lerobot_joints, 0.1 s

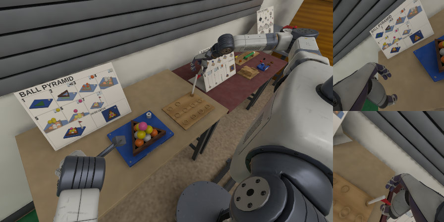R joints 91 87 -100 122 55 -59 57, 485 -400 195, 0 0 -100, 98 -19 0, 46, tips 15 17 124, 24 77 125, 6 78 125, -10 40 66, -22 39 60. L joints 25 80 -30 128 54 -65 48, 470 340 193, 0 0 -100, -100 0 0, 50, tips 15 -14 124, 23 -79 125, 6 -79 125, -10 -40 66, -21 -39 60. Torso joints 724. Base. Camera 189 355 691, 37 -56 -74, -80 -60 6
{"right_j1.pos": 91.1, "right_j2.pos": 86.7, "right_j3.pos": -99.7, "right_j4.pos": 121.8, "right_j5.pos": 55.2, "right_j6.pos": -58.9, "right_j7.pos": 56.6, "right_grip.pos": 47, "right_thumb_x.pos": 14.9, "right_thumb_y.pos": 16.6, "right_thumb_z.pos": 124.0, "right_index_x.pos": 23.8, "right_index_y.pos": 76.6, "right_index_z.pos": 124.8, "right_middle_x.pos": 6.2, "right_middle_y.pos": 77.6, "right_middle_z.pos": 125.5, "right_ring_x.pos": -9.7, "right_ring_y.pos": 40.5, "right_ring_z.pos": 66.1, "right_little_x.pos": -21.7, "right_little_y.pos": 39.4, "right_little_z.pos": 59.8, "left_j1.pos": 25.2, "left_j2.pos": 79.6, "left_j3.pos": -29.8, "left_j4.pos": 127.9, "left_j5.pos": 53.6, "left_j6.pos": -65.4, "left_j7.pos": 47.6, "left_grip.pos": 52, "left_thumb_x.pos": 15.2, "left_thumb_y.pos": -14.2, "left_thumb_z.pos": 124.1, "left_index_x.pos": 23.5, "left_index_y.pos": -78.8, "left_index_z.pos": 125.3, "left_middle_x.pos": 6.3, "left_middle_y.pos": -79.0, "left_middle_z.pos": 124.9, "left_ring_x.pos": -9.8, "left_ring_y.pos": -40.2, "left_ring_z.pos": 66.4, "left_little_x.pos": -21.5, "left_little_y.pos": -39.1, "left_little_z.pos": 59.9, "t1.pos": 724.4, "forward.pos": 0.0, "left.pos": 0.0, "turn_left.pos": 0.0}

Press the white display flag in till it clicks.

{"right_j1.pos": 91.1, "right_j2.pos": 86.6, "right_j3.pos": -99.7, "right_j4.pos": 121.8, "right_j5.pos": 55.1, "right_j6.pos": -59.1, "right_j7.pos": 56.9, "right_grip.pos": 47, "right_thumb_x.pos": 14.7, "right_thumb_y.pos": 16.7, "right_thumb_z.pos": 124.0, "right_index_x.pos": 23.8, "right_index_y.pos": 76.8, "right_index_z.pos": 124.8, "right_middle_x.pos": 6.2, "right_middle_y.pos": 77.6, "right_middle_z.pos": 125.4, "right_ring_x.pos": -9.7, "right_ring_y.pos": 40.7, "right_ring_z.pos": 66.1, "right_little_x.pos": -21.6, "right_little_y.pos": 39.4, "right_little_z.pos": 59.8, "left_j1.pos": 25.2, "left_j2.pos": 79.6, "left_j3.pos": -29.8, "left_j4.pos": 127.9, "left_j5.pos": 53.6, "left_j6.pos": -65.5, "left_j7.pos": 47.6, "left_grip.pos": 52, "left_thumb_x.pos": 15.6, "left_thumb_y.pos": -13.5, "left_thumb_z.pos": 124.3, "left_index_x.pos": 22.8, "left_index_y.pos": -79.3, "left_index_z.pos": 125.5, "left_middle_x.pos": 5.8, "left_middle_y.pos": -79.0, "left_middle_z.pos": 124.8, "left_ring_x.pos": -9.8, "left_ring_y.pos": -39.6, "left_ring_z.pos": 66.0, "left_little_x.pos": -21.3, "left_little_y.pos": -39.1, "left_little_z.pos": 60.0, "t1.pos": 724.4, "forward.pos": 0.0, "left.pos": -0.1, "turn_left.pos": 0.0}
